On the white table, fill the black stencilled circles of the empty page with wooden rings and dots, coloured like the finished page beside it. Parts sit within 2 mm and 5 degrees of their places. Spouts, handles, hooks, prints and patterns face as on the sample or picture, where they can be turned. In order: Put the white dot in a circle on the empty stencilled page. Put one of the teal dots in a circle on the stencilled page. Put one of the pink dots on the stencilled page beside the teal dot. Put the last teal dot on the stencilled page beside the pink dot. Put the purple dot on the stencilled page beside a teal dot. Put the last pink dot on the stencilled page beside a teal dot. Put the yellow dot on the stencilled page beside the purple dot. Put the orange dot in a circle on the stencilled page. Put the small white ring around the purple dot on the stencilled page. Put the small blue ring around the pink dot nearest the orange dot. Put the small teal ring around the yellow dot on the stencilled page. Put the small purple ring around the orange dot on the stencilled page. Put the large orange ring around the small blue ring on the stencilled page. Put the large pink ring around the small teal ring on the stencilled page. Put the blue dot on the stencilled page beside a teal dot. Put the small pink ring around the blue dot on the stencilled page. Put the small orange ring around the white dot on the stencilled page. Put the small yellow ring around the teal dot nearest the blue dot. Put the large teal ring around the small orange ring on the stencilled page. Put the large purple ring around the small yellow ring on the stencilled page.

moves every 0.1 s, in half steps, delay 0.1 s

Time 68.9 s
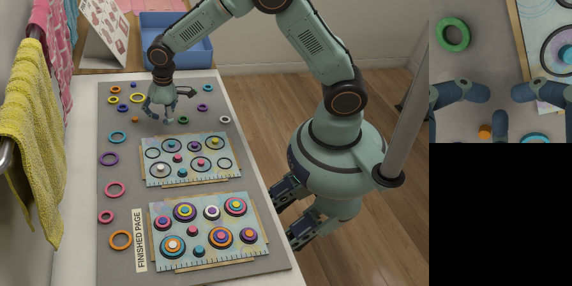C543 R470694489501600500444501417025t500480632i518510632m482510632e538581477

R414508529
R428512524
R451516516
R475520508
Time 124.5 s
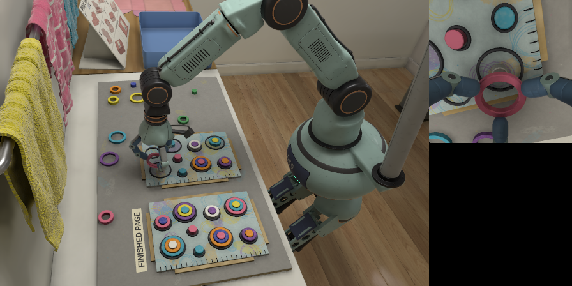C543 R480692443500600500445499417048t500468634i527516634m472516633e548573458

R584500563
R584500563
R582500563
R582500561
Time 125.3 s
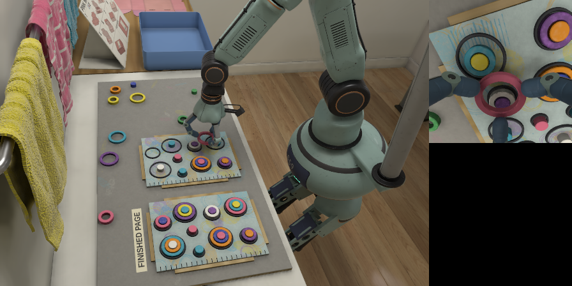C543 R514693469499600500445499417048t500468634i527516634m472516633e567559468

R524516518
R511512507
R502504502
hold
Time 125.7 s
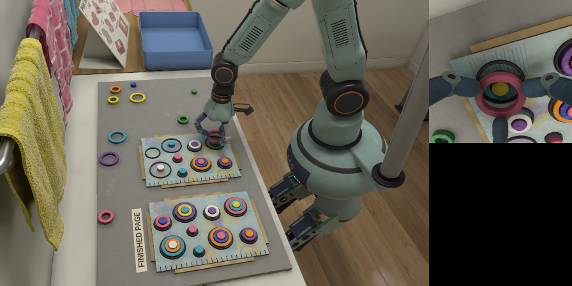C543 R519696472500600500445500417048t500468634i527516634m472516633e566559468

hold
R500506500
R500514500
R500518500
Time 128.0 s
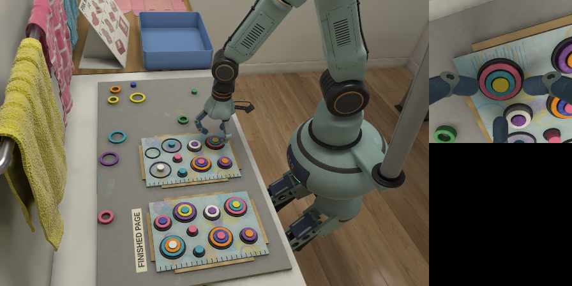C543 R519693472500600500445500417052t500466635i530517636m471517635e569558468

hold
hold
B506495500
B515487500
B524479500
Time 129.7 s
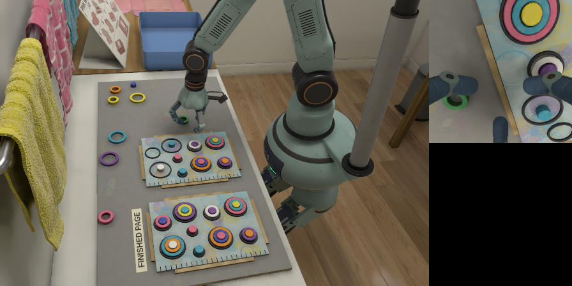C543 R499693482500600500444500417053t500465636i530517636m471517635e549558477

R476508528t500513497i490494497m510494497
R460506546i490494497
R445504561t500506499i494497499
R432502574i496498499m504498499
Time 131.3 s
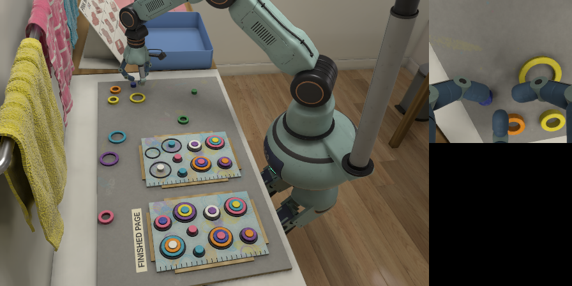C543 R446695543501600499444500417027t500478633i519511632m482511633e514591508

R478520524
R491512509
R496504502
hold
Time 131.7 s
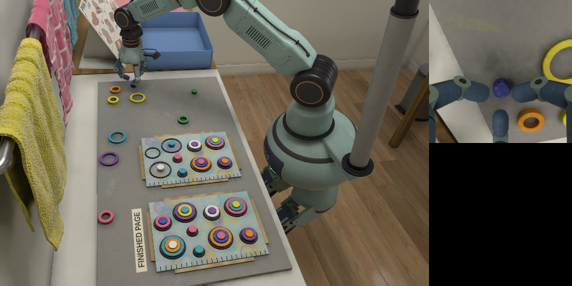C543 R443698547500600500444500417027t500478633i519511632m482511633e511596510

hold
R500510498
R500518496
R500524498
R500522500
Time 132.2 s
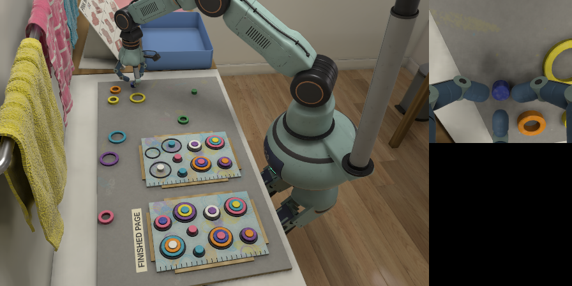C543 R443701546500600500444500417027t500478633i519511632m482511633e511597510

R500516500
R500510500
R500506500
hold
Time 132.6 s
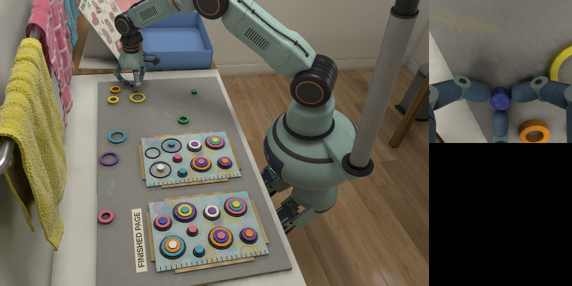C543 R443704546500600500444500417027t500478633i519511632m482511633e510599511

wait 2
Rt500504500i496498500m504497500
hold
Rt500504500i496498500m504497500
Rt500504500i496497500m505498500
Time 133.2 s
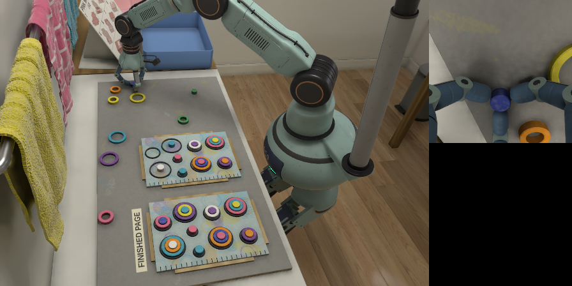C543 R443704546500600500444500417020t500482633i516509632m484509633e510599511

Rt500500499i500499500m501500500
Rt500501498i497498498m503499498
Rt500503497i495497496m506497495
hold
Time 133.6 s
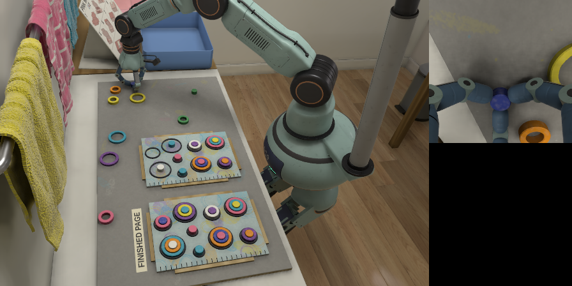C543 R443704546500600500444500417018t500482632i515508633m486508633e510599511

R500498500t500504498i494497497
R500492500m505497497
R502480496m505497498
R503466490
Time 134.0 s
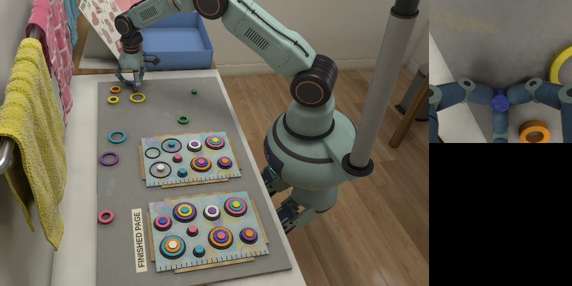C543 R443703546500600500444500417017t500483632i515508632m486508632e511597510

R510456471
R519456442
R527466417
R530482403
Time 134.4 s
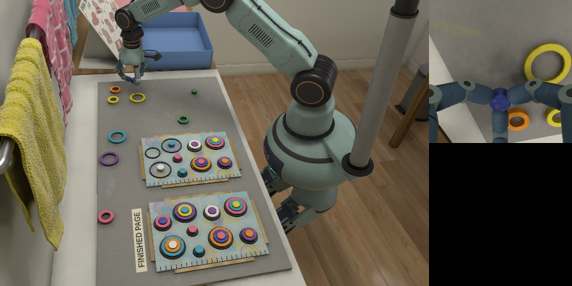C543 R445694537500600500444500417017t500483632i514508632m486508632e515587503

R531494397
R533500397
R535500395
R535500395
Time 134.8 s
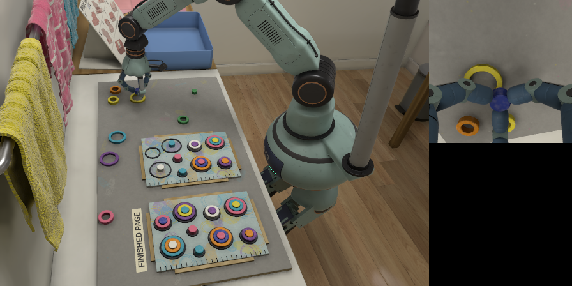C543 R452693515500600500444500417017t500483632i514508632m486508632e521578491

R533500395
R533500395
R533500395
R533500395
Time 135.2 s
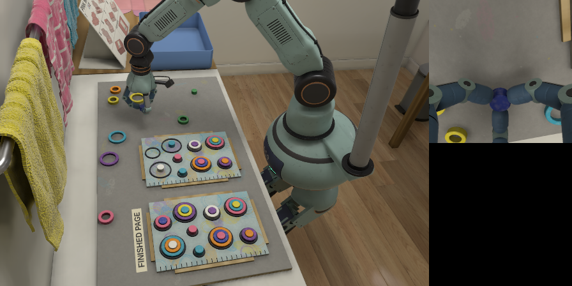C543 R459693492500600501444500417017t500483632i514508632m486508632e526572481

R533500397
R533500395t500503499m505496497
R529504401
R527510415
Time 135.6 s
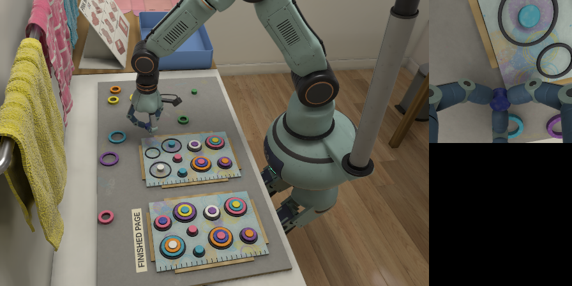C543 R466693469500600501444500417017t500483632i514508632m486507632e530570472

R520514434
R512518459
R506516481
R503510494
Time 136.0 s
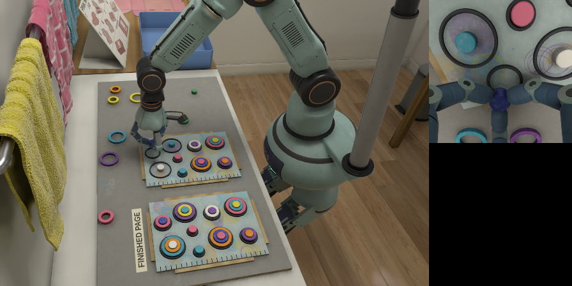C543 R470696457500600501444501417017t500482633i514508632m486507632e530571468

hold
hold
hold
R498508500
R496516500
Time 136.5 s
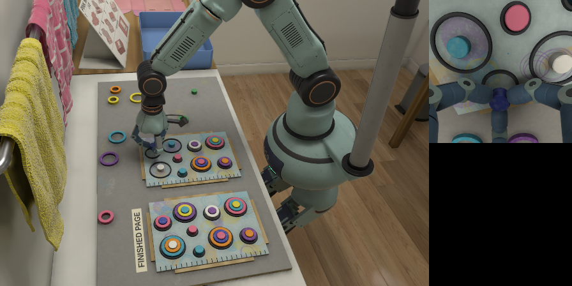C543 R470697457500600500444500417017t500482633i514508632m486507632e529571468

R498520500
R500520500
R500516500
R500510500
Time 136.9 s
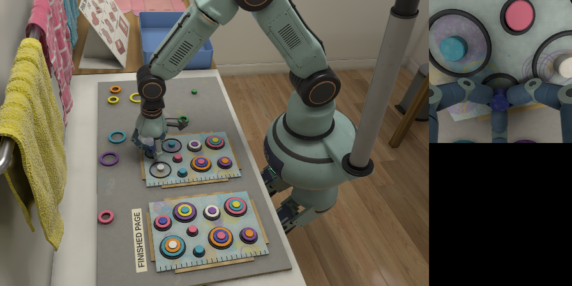C543 R470701457500600500444500417017t500482633i514508632m486507632e527573468

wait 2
R500500500
hold
Ri496498498m504498498
Rt500501499i499499499m501499499
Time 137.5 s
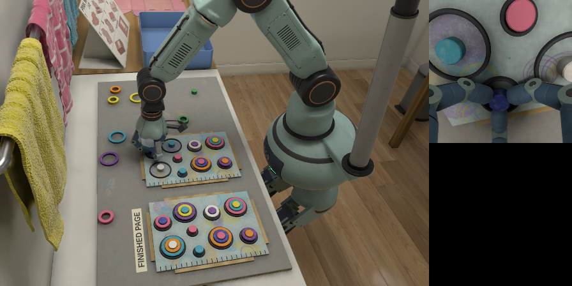C543 R470702457500600500444500417017t500482633i514508632m486507633e527573467

R500498500t500499500i501501500m499500500
Rt500496500i503502500m497502500
Rt500495500i504503500m496503500
Rt500489500i510506500m489507500
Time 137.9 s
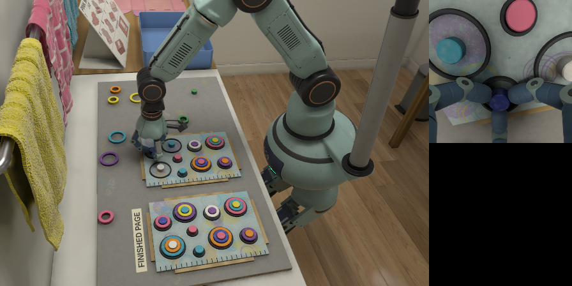C543 R470702457500600500444500417023t500479633i517509632m484508633e527573467

Rt500492500i508505500m491506500
Rt500495500m494504500
hold
hold
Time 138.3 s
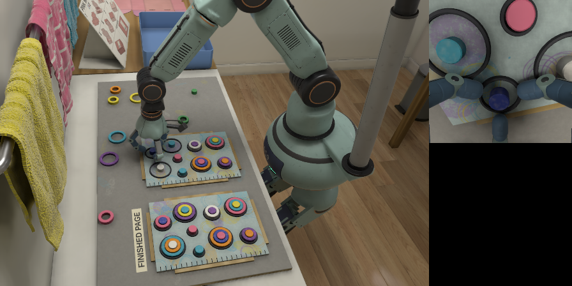C543 R470702457500600500444500417041t500471633i525514632m475514633e527573467

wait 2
R500498500
R500488500
R498476496
R492468479
R484466457
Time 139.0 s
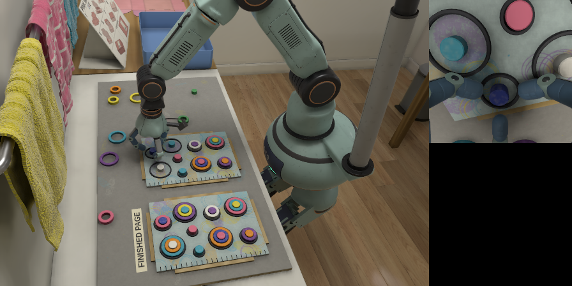C543 R470698456500600500444500417041t500471633i525514632m475514633e529572467

R474476430
R464488409
R459496397
R459498397
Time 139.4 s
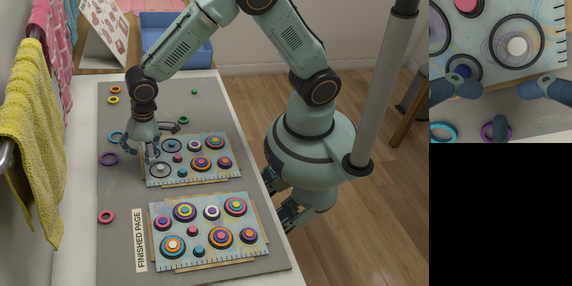C543 R463694439500600501444501417041t500471633i525514632m475514633e526576460

R461500397498500500500
R461500395
R461502397
R461504401
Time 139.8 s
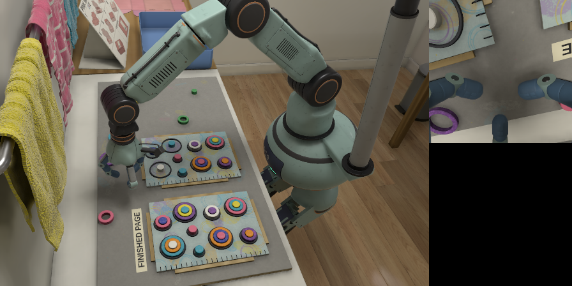C543 R455694417500600501444501417041t500471633i525514632m475514633e520587449

R466508409
R471512422
R479518448
R487520471
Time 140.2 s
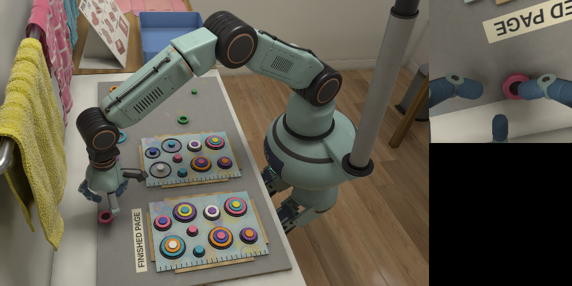C543 R448696399500600501444501417041t500471633i525514632m475514633e516600440

R495514488
hold
hold
hold
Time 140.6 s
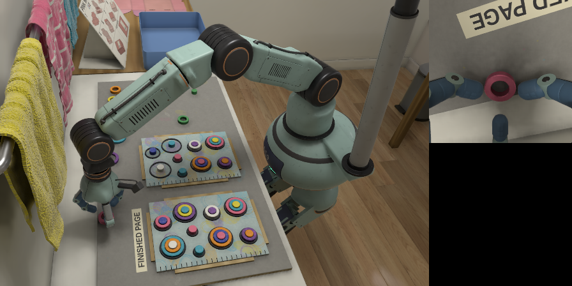C543 R447698396500600500444500417041t500471633i525514632m475514633e515602439

R500508502
R500516502
R500520500
R500520500
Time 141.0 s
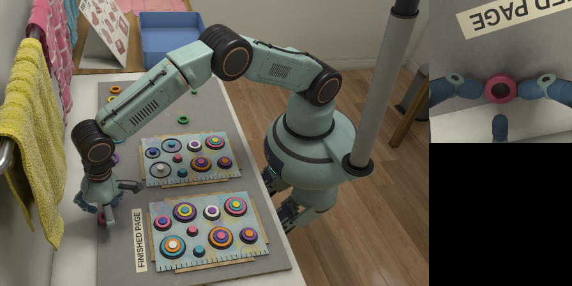C543 R447700396500600500444500417041t500471633i525514632m475514633e514603439

R500514500
R500510500
hold
hold
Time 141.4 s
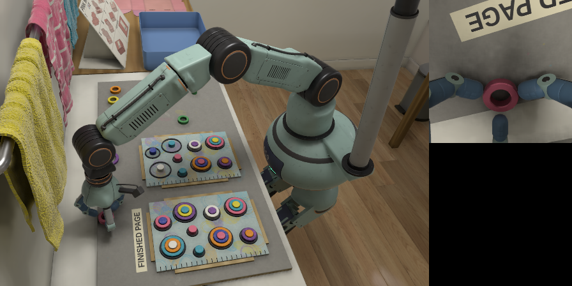C543 R447703396500600500444500417041t500471633i525514632m475514633e514604439

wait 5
Rt500506500i496498500m505498500
hold
Rt500506500i496498500m505498500
Rt500503500i496497500m505497500
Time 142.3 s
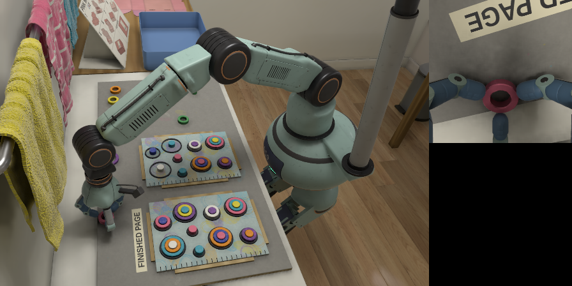C543 R447703396500600500444500417033t500476633i522513632m479512633e514604439

Rt500498500i500499500m501499500
Rt500500498i497498498m503498497
Rt500503497i494497496m506496496
Rt500503498
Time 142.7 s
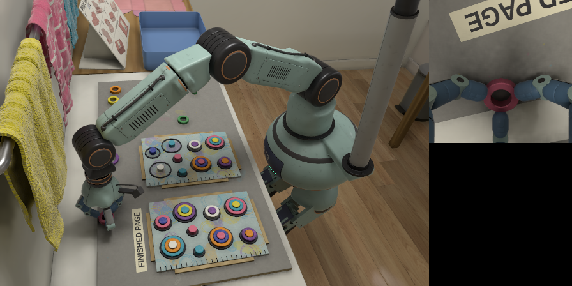C543 R447703396500600500444500417032t500476633i521512632m480511632e514604439

R500498500t500504498i495496497
R500494500
R502482502
R505468508
